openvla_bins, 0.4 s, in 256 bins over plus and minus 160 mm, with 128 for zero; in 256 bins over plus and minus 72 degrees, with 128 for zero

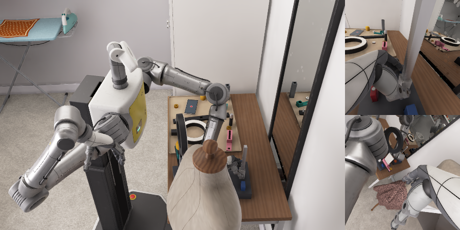R -246 168 1263, -5 88 48, 88 -19 43, 104, tips 9 -10 133, 25 112 135, 7 113 135, -11 113 131. L 351 284 1825, 68 57 46, -3 64 -76, 38, tips 14 -23 134, 26 -78 136, 7 -78 135, -11 -43 71. Base. Camera 1515, -4 -76 -65

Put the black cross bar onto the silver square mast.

128 128 128 128 128 128 255 128 128 128 128 128 128 128 128 128 128 128 128 115 117 119 122 117 118 94 128 128 128 128 128 128 128 128 128 128 128 128 128 128 128
